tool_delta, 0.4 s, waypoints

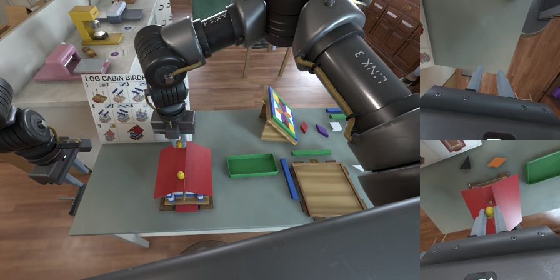R -95 460 324, 0 100 0, 100 0 -1, 18. L -374 483 221, 0 100 0, -1 0 -100, 31. Base. Head -12 54. Camera 692, 0 81 59, 100 0 0

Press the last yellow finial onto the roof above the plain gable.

R509506517500500500492 L500500500500500500500 B500500500 E501500
